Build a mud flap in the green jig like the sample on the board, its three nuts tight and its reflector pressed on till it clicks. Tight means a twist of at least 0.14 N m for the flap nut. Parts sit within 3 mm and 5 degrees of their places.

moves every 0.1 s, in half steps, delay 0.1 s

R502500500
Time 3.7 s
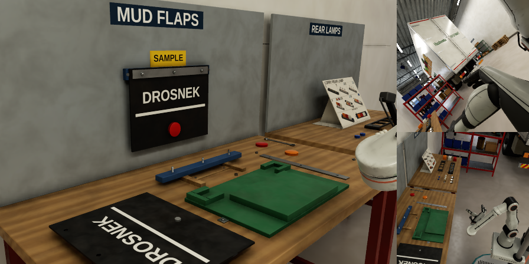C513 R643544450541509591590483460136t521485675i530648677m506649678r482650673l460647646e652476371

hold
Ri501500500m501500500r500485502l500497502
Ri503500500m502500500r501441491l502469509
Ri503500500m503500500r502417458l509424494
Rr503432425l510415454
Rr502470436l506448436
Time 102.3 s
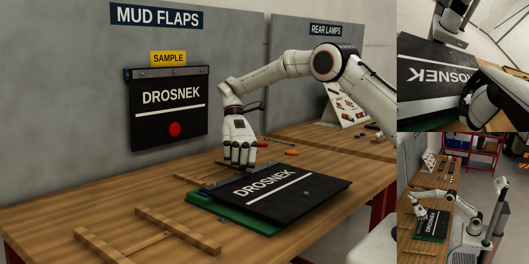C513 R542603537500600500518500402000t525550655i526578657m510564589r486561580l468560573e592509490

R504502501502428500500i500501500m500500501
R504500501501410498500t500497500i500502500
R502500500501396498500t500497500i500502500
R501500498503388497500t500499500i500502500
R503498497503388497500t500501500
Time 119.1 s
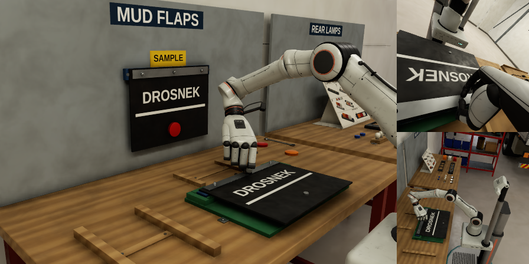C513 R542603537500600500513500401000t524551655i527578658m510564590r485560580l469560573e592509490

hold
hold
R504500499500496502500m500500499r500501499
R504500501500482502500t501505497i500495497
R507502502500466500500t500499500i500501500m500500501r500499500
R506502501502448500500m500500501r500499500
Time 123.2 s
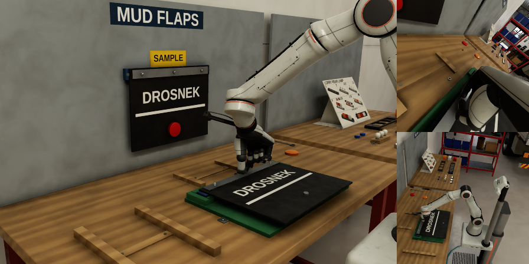C513 R545604539498600501558500581000t524550655i526578657m509562599r486558588l470557580e601483458

R498502499498610500500t501507497i501494497l501500498
R498502499496612501500i501493497m500500497r500501498l501501498
R498502500496612501500t502508496i501492496r500501498l501501498
R498502500496612501500
R498502500497612503500t502509496i502491495m500500498r500501498l500500498
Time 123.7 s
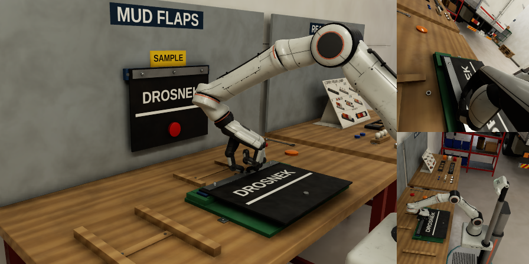C513 R544604538500600502600500491000t523551655i526579657m509563595r486559585l470558577e585500474

R499502502497612505500
R500502502497610505500t502510496i502490495m500501497r500501497l500501498
R501502504497606505500
R501502504497600505500t502511495i502489494m500501497r499501498l500501498
R503502503499568504500
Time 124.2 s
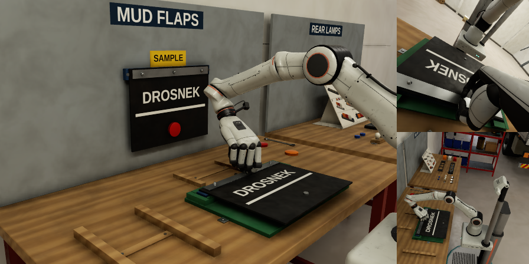C513 R543604537500600501543501410000t524551655i526579657m509563592r486560581l469559574e588510489

R503502503499528504500
hold
Rm500500499r500501499l501500499
R502498500500500500500
hold
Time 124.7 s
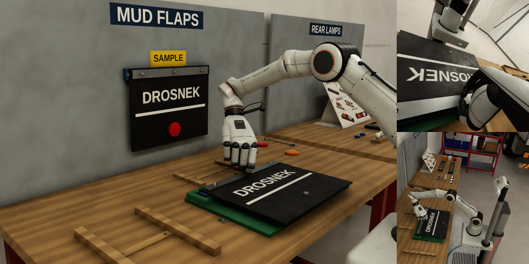C513 R542604537500600500514500401000t524551655i526579657m509564589r485561580l469559573e592509490

hold
hold
R502500500500498502500i502490495r500500499
R504500501500484502500t501505498i501495498
R507502502500466502500t499500500i499500500r500500501
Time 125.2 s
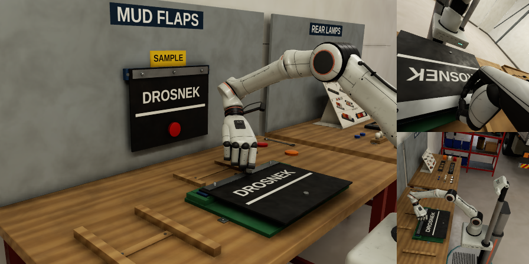C513 R542604537499600500518500402000t524551655i527579657m509564589r486561579l469559572e592509490

R507502502502446500500t500499500i500501500r500500501
R504502501501430498500t500497500i500502500
R501500498501412498500t500497500i500502500
R501500498501396498500t500498500r500500499
R501498498501388498500t501500500i499502500
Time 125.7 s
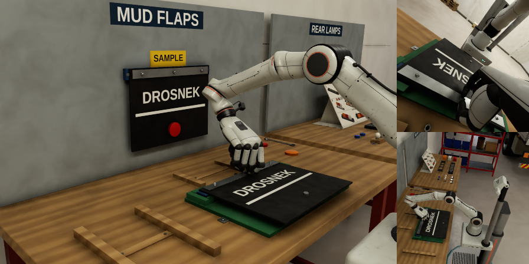C513 R543604538498600500571502430003t523548655i526581657m509564589r486561580l469559572e586510487

R503498497503388495500t500501500i500501500l499500500
R504496499503388495500t500501500i500503500m500499503r500499502l500499502
R502496500503386497500m500499505r501498503l500499502
R502496501503386497500r500499502
R502498500504388499500i500500499r499499502l501500502
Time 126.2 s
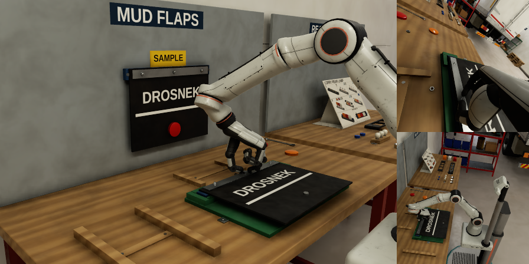C513 R544604538499600500596501526004t524549655i526585657m509563593r487559582l468558574e587496470

R502498500502390500500r499500502
R504498499504392499500l501500502
R504496499504398499500l501499501
R502498500502400501500
R502498500502408501500
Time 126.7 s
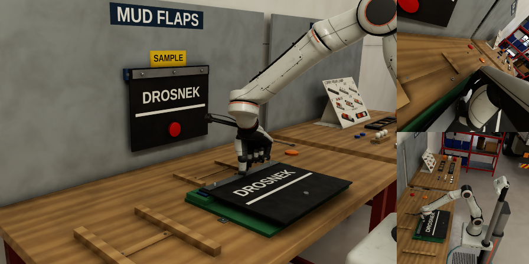C513 R544604539500600500531500595004t524548655i526584656m509563594r486559584l469557576e604481456

R504498499502420501500t500501500
R502498500502428501500
R502498500500444502500t500501500
R502496500500472502500
hold
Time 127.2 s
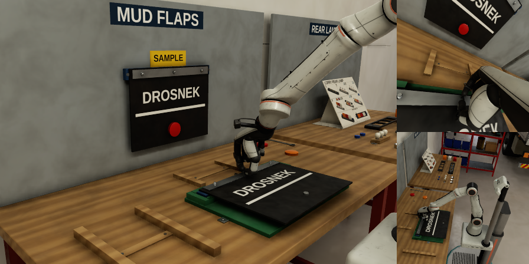C513 R544605539500600500467500594003t524549655i526584656m509563594r486559584l469557576e617476452

hold
R502498500500500502500
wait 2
Rr501500500l499500500
hold
Rr499500500l501500500
Rr499500500l501500500
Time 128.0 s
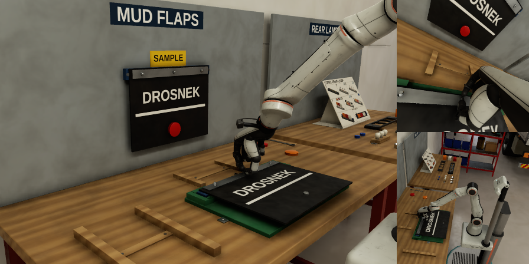C513 R544604539499600500466499594003t524549655i526584656m509563594r486559584l469557576e617476452

R502498500500502500500t500505500i500496501m500499512r500498509l501498509
R502498500500506500500
R502498500500510500500t500500499i500495500l501499506
R502500500500514500500i500494499
R500500500500520500500t500500499i500499499
R502500500500524500500t501505498i501497498m499500499r500500499l500501499
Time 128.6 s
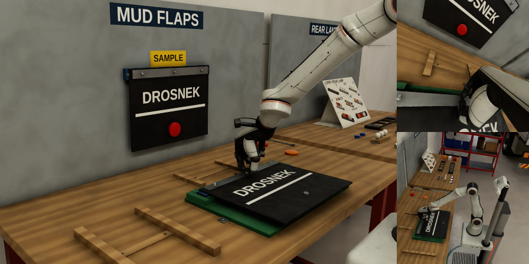C513 R544604539499600500474499597000t524550654i526579657m509562605r486557593l470555584e616476452

R501500498500532500500m500500496r500500497l500501497
R501500498500544500500t501505499r500500496l501501497
R501500498498560500500m500500496r499501496l501501497
R500500498498580500500i500496498m500500496r499501497l500501497
R500502500498594500500t501505498m500500496r500501497
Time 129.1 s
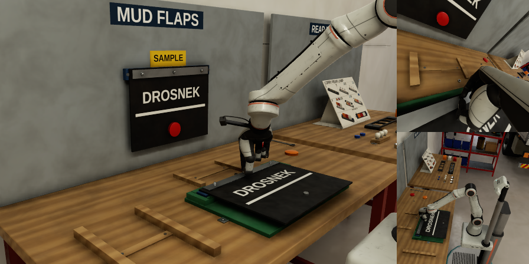C513 R544604539499600500509500600000t524551655i526579657m509562601r486558589l470556581e611477453

R500502498498600499500t501506498m500500497r500501497l500500498
R500502498498606499500t502507497i501496498m500501497l501500498
R500502498498610499500i501495498r500501498l501500498
R500502500496610499500t502508497i501494497m500500498r500501498l501501498
R498502500496610501500
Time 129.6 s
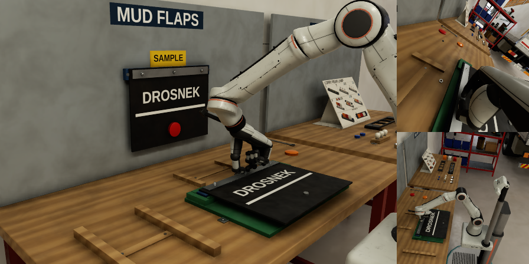C513 R544604538499600502586500551000t524551655i526579657m509563596r486559585l470557577e593489463

R500502502496612501500t502510496i501492496m500500497r499501498l500501498
R500502502496614501500
R500502502497614503500t502511495i502491495m500501497r500501498l500500498
R501504504497612503500
R503504503497610503500i502490495m500501498r500501498l500501498
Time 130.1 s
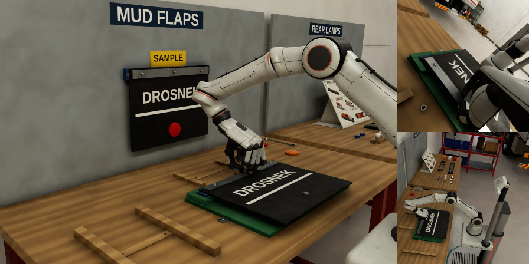C513 R543604537500600501587501450000t524551655i526579657m509563592r486560583l469558575e584507481

R503504503499608504500
R503504503499600504500
R505502503497568505500
R505502503497528505500m500500499r500500498l501500499
hold
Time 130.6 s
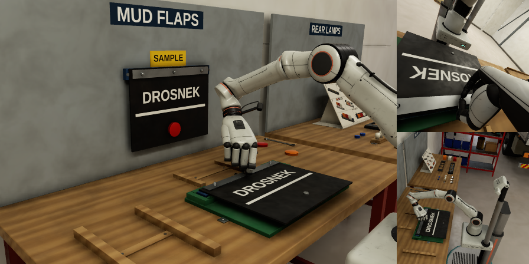C513 R542604538501600500516500401000t523552655i526579657m509564590r486561581l469559573e592509490

R504502501500500502500
hold
R502498500500500500500
hold
hold
hold
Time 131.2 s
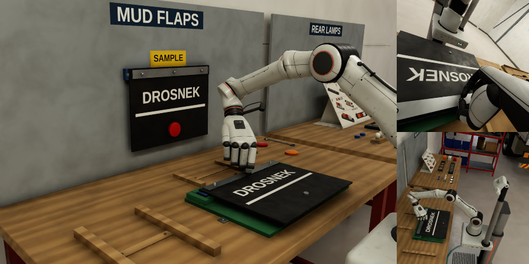C513 R542604538500600500513500401000t524552655i526579657m509564589r486561579l469559572e592509491

R502498500
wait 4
R504500499500484502500t501506497i501494497
R506502501500466502500t500501500i500499500
R506504501502448500500t500499500i500501500
R504504499502430500500t500498500i500502500
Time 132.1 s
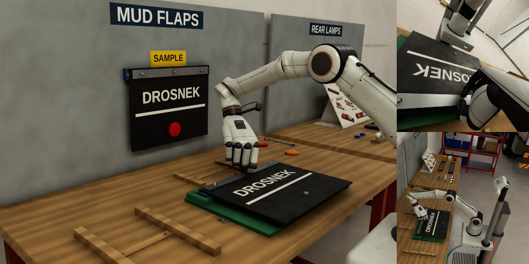C513 R543604538499600500530500405000t523552655i526580657m509564589r486561579l469559572e591510490

R501502498501410498500t500497500i500502500r501500500l499500500
R503500497501394498500t500497500i500502500
R503498497503388495500i499502500
R504498499503388495500t501500500r499500500l501500500
R502498500503388497500i500502500m500499502r499499502l501500502
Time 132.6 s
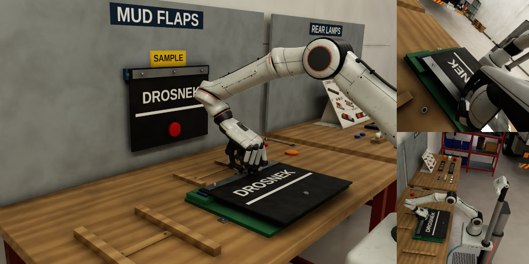C513 R544604538498600500593502464004t523548655i525583657m509564589r487561579l468559572e585506481

R502498500503388497500t500501500i500502500
R502498500503388497500i500502500l501499501
R502498500503386497500m500500502r500500501l501499501
R502498500504390499500
R502498500502394500500m500500501
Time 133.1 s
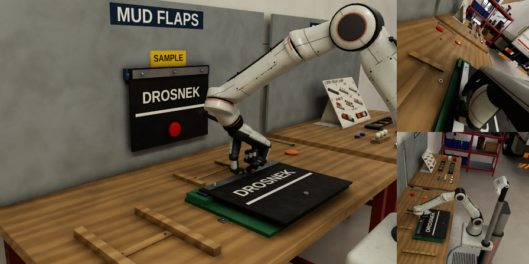C513 R544605538500600500578501563004t524548655i525585657m509563592r486560582l469558574e593489463

R502498500502396500500i500499500
R502498500502400501500
R504498499502410501500
R504498499502420501500
R502498500503428503500
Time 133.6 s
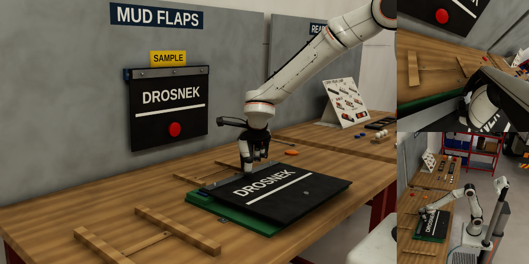C513 R544605539501600500498500600004t524548655i525584657m509563593r486560582l469558574e611478453

R502498500501444504500
R502496500500472502500
R502498500500492502500m500500501r500499501l500499501
Rm500499503r500499502l500499502
R502498500m500499507r500497504
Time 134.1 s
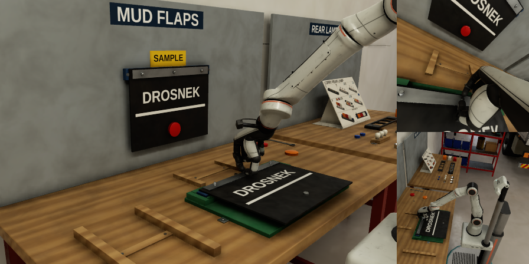C513 R544605539500600500465500594003t524549655i525584657m509563593r486559583l469558575e617476452

R502498500500502502500t501505500i501495500m499499512r500498511l501498509
R502498500500506502500
R502498500500510500500t500500499i500495500
R500498500500514500500t500501499i500499499
R500500500500520500500t500504498i500497498m500501498r500501498l501500499
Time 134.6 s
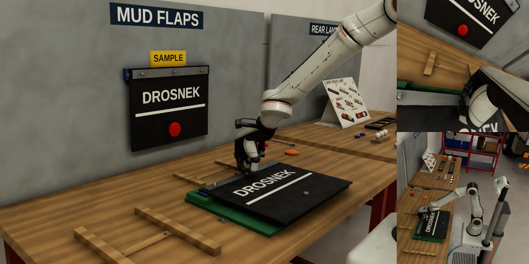C513 R544604539499600501471499596000t524550655i526580657m509561605r486557594l469555584e617476452

R501500498500524500500m500500496r500500496l501501497
R501500498500532500500t501504498m500500496l501501497
R501500498498544500500i500497498m500500496r499501496l500501497
R502500500498560500500
R500500498498580499500t501505498i501496498m500500497r500501497l500500498
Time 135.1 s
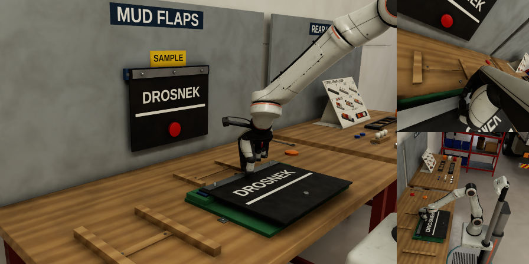C513 R544604539498600500503500600000t524551654i526580656m509562600r486558589l470557580e614477452

R500500498498592499500i501496498m500500497l500500498
R500500498498600499500t501506498i501495498m500500497r500501497
R500500498498606499500t502507497m500501497l501501498
R500500498498608499500t502508497i501494498r500501497l501501498
R500502498498610500500t502509496i501493497m500501498l501501498
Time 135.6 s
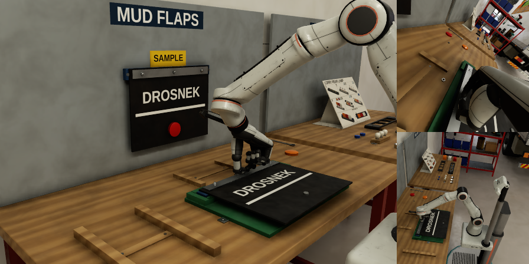C513 R544604538499600501580500559000t524551655i526579656m509563596r486559585l470557577e597486460

R498502500496610501500
R498502500496612501500t502510496i502492496m500500497r499501498l500501498
R500502500496614501500
R500502502497610503500t502511495i502490495m500500497r499501497l500501498
R501502504497610503500
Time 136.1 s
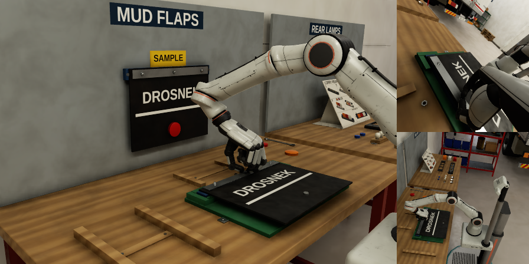C513 R543604537500600502592501460000t524552655i527579657m509563592r486560582l469559575e584504477

R503502503497612503500
R503502503497606505500m500501498r500501498l500500499
R503502503499600504500
R505502503499568504500
R505502503499528504500
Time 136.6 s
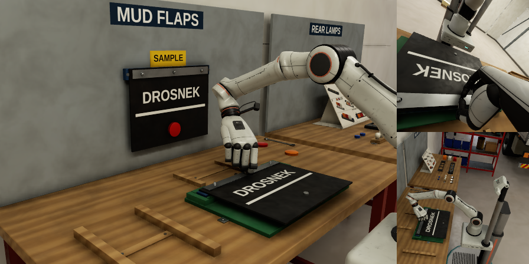C513 R542604538501600501516500401000t524552655i527579657m509564589r486561579l468559573e591509490

R506502501499506504500
hold
R502498500500500500500
hold
hold
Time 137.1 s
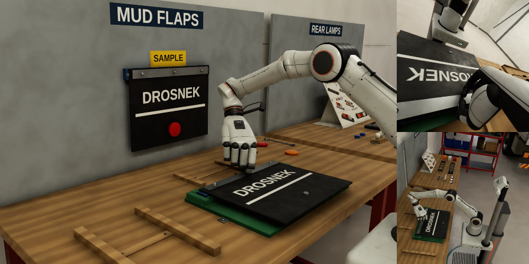C513 R542604538501600500513500401000t524552655i527579657m509564589r486561579l468559573e592509491

hold
R502498500500500500500
hold
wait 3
R504500499500484502500t501506497i500494497
R506502501501466504500t500501500i500499500
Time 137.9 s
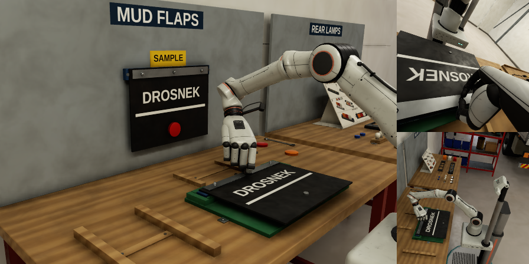C513 R542604538501600500513500401000t524552655i527579657m509564589r486561579l468559573e592509491

R506502501500446502500t500499500i500501500
R506502499501432498500t500498500i500502500
R501502498501422498500t500497500i500503500
R501500498501420498500t500497500
R501498498501430498500i500502500
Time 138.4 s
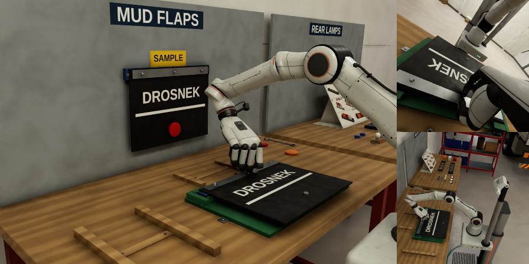C513 R543604538498600500567502425003t524549655i526582657m509564589r486561579l468559573e586509485

R501498498501448496500t501500500
R502498500501472498500m500498507r500498506l501497504
R502500500t500501500i499501500m500497510r500498505l500498504
Rm500498511r500497509l501498507
R501498498500500498500t500501499m500500508
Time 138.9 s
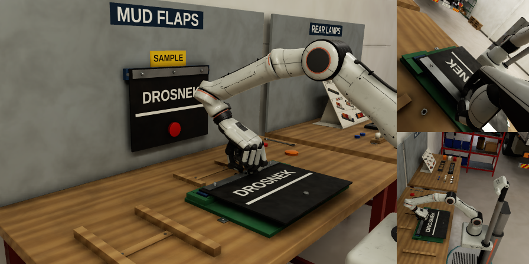C513 R543604538499600500587501450003t524549655i526584657m509562595r486559584l469557576e584507482

R501498498m500500503r500501505
Rm500500503r500500503l501500502
Rm500500503r500500503l501500502
Rm500501503l500500502
R502498500500496500500r500500502l500500502
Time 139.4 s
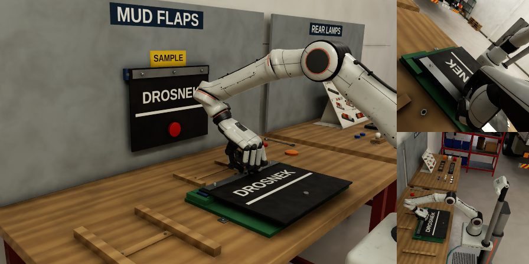C513 R543604537500600500587500450002t524549654i525584657m509561604r486558592l470556582e584508482

R502500500500472500500
R502500500500448500500l501499502
R504500499502438500500i500499500
R504500499502438500500
R502500500502462500500
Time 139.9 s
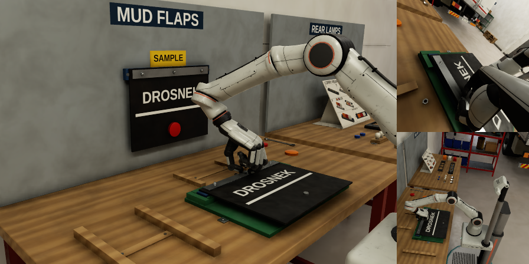C513 R544605538499600500598501480002t524550654i526584657m509562605r486557594l470555585e584503476

hold
hold
R502500500500500500500
R502500500500494500500
R502500500500470500500
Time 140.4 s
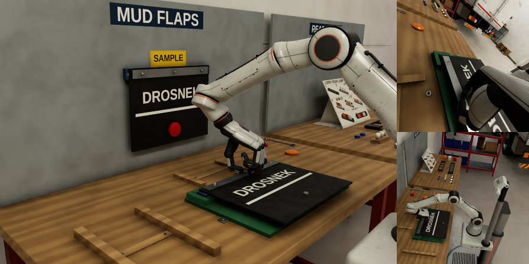C513 R544605538499600500600501497002t524550654i526583657m509562605r486557594l470555585e585500473

R504500499500440500500
R504498499502412500500
R502498501502396500500i499501501
R502498501502392500500
R502498501502394500500
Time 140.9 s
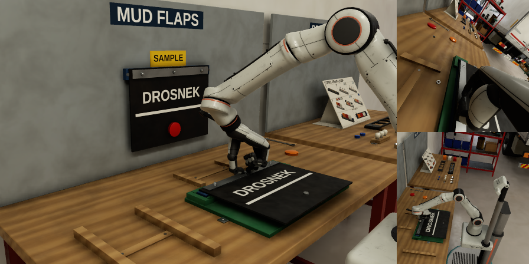C513 R544605538500600500583500555002t525549654i526583656m509562605r486557594l470555585e593489463

R502498500502398501500
R504500499502402501500
R504500499502408501500
R502498500502420501500i499501501
R502500500500428502500t499501501
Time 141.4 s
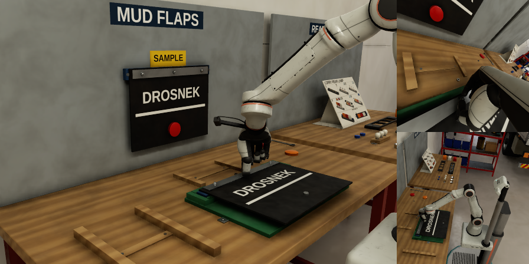C513 R544605539500600500497500600002t525549654i525584657m509562605r486557594l470555585e614477452

R502500500500446502500
R502500500500472502500
R502500500i500499500
Rt501500499i500498499
hold
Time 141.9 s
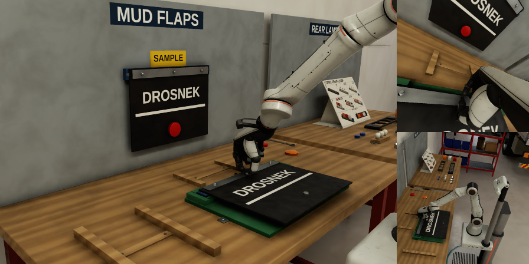C513 R544605539500600500465500594003t524550655i525586658m509562606r486557594l470555585e617476452

Rt501508496i501492496m500500498r500500499l500501499
R502500500500504500500t502518491i503482490m500499495r500500496l501501497
R502498500500508500500t502519491i503483491l501501496
R500498502500510500500m500500495r500500496l501501496
R500498502500512502500t503519491i503484492m500500495r500500496l500500497
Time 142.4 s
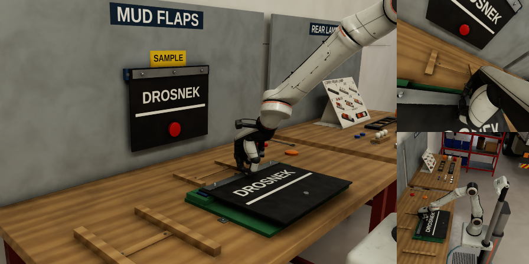C513 R544605539499600500469500595000t524552654i526581655m509561601r486557590l470556581e617476452

R500498502502514501500t503520490i503484491r500500496l500500497
R502498501500516500500m500501496r500501496l500501497
R502500501500518500500t504521489i504483490l500501497
R502500501500522500500
R500500500500524500500t503522488i501482488m500500498r499502498
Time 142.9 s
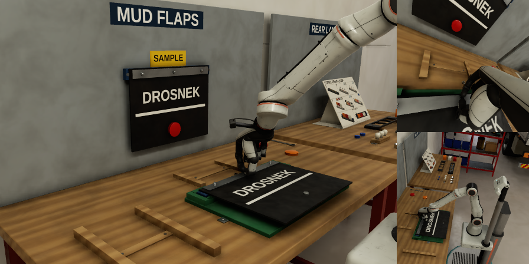C513 R545605539499600501485499599000t524552655i536578655m509563594r486558584l469557576e615476452

R498500500500528498500
R499500502500530498500t506523487r500501498l500501499
R500500502498532500500i496483488
R502500501498532500500t507524486i496482488m500501499
R504500499500532500500
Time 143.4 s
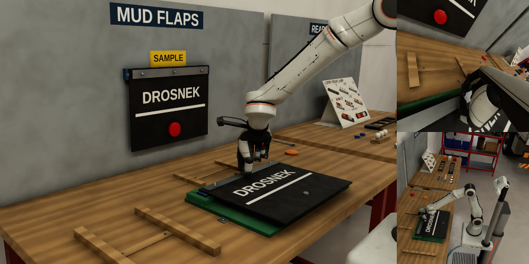C513 R544605539499600500510500600000t522552655i528580656m509563593r486560582l469558575e611477453

R504502499500532500500t508525485i504480487l501500499
R502502500500532500500t507526484i503479486r500501499
R502502500498532499500
R502502500498532499500
R502502500500532500500t507528483i504478485m500500499r499500499
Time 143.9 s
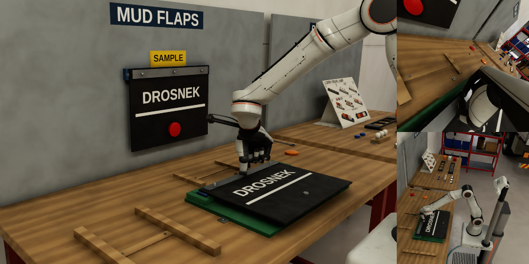C513 R544604538499600500538500592000t524552655i527580656m509563592r486560582l469558574e606480455

R502502500500532500500
R502502500500532500500
R502502500500532500500t507529481i505477484m500500499r500501499l500501499
R502502500500532500500
R502502500498532500500t507530481i505476484m500500499r500501499
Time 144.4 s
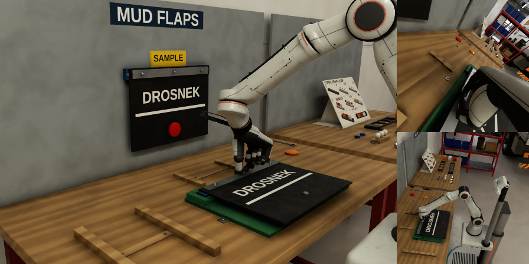C513 R544604538499600501563500577000t524552655i526580656m509563591r486561581l469559573e599483458

R502502500498532500500
R502502500498532500500t507531480i505475483r500500499
R502502500500532500500
R502502500500534500500
R502502500500534500500
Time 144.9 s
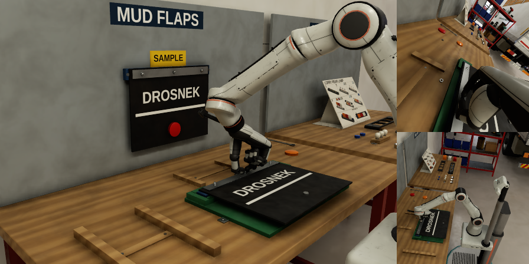C513 R544604538499600501583500556000t524552655i526580656m509563590r486561580l469559573e594488462

R502502500498532500500
R502502500498532500500
R502502500498532500500
R501502498500532500500
R501502498500532500500
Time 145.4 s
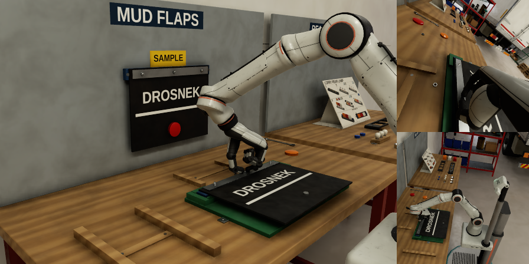C513 R544604538499600501596501529000t523552655i526580656m509563590r486561580l469559573e589493467

R501502498498534500500
R501502498498534500500
R501502498498532500500
R501502498500532500500
R501502498500534500500
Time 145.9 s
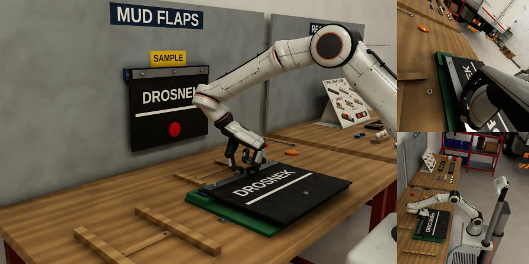C513 R543604538499600501600501500000t522552655i526580656m509563590r486561580l469559573e586499472

R501502498498526500500
Rt510531479m500501499l500500499
hold
R501502498500502500500
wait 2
Rt506517491i502487493
